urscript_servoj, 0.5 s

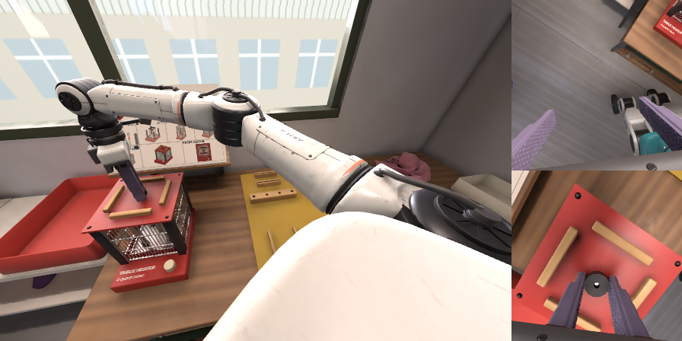R joints 98 13 -91 48 95 -96 142, 608 -133 246, 0 0 -100, -96 28 0, 35. L joints 155 52 -122 91 127 -112 35, 380 330 474, 0 0 -100, 0 -100 0, 128. Torso joints 387. Base. Head -51 37. Camera 125 -68 590, 50 -62 -60, -78 -63 0
servoj([1.7089, 0.2235, -1.5876, 0.8415, 1.6635, -1.6715, 2.4770]) # right
rq_move(186) # right
servoj([2.7017, 0.9114, -2.1299, 1.5943, 2.2216, -1.9472, 0.6165]) # left
rq_move(0) # left
set_torso([0.387])
set_base([0.000, 0.000, 0.0000])
set_head([-0.8898, 0.6443])

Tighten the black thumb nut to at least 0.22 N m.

servoj([1.7291, 0.2222, -1.6281, 0.8380, 1.7031, -1.6579, 2.8845]) # right
rq_move(156) # right
servoj([2.7029, 0.9092, -2.1291, 1.5902, 2.2226, -1.9497, 0.6152]) # left
set_torso([0.386])
set_head([-0.8881, 0.6443])
